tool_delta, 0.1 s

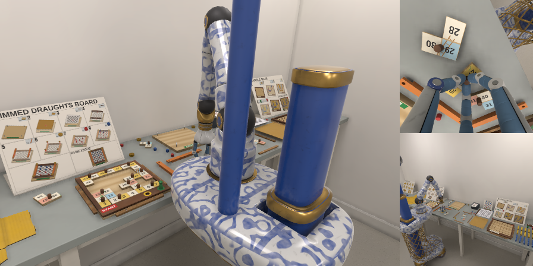R 35 517 1008, 0 100 0, -45 0 -89, 6, tips 0 -10 146, 10 6 146, -11 6 146. Base. Camera 542, 1 36 93, 100 -3 0

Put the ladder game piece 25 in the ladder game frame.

R500500491500500500494t500510495i488492493m513493493 B500500500
